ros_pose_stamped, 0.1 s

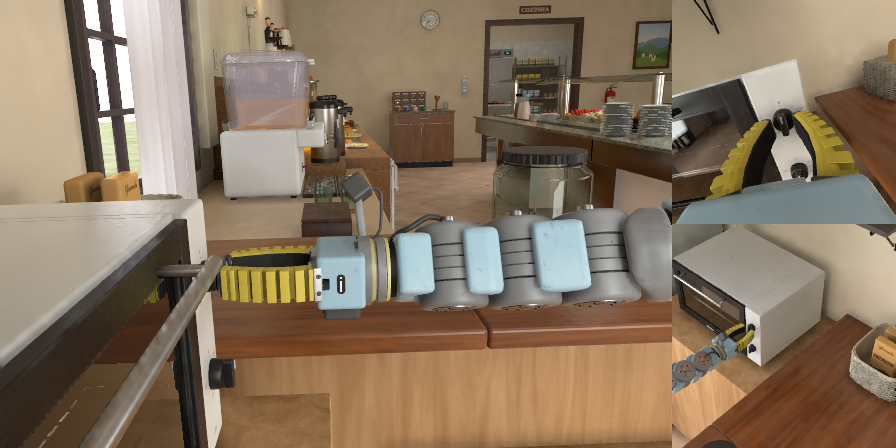R 797 -128 128, 100 1 1, 1 -100 0, 27. Camera 693 406 303, -1 -97 -23, -100 1 -3
pose: {position: {x: 0.7972, y: -0.1285, z: 0.1282}, orientation: {x: -0.705, y: -0.004, z: -0.709, w: 0.004}}
gripper: {position: 0.0267}

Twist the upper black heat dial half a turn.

pose: {position: {x: 0.8033, y: -0.1290, z: 0.1282}, orientation: {x: -0.707, y: -0.003, z: -0.708, w: 0.003}}
gripper: {position: 0.0256}
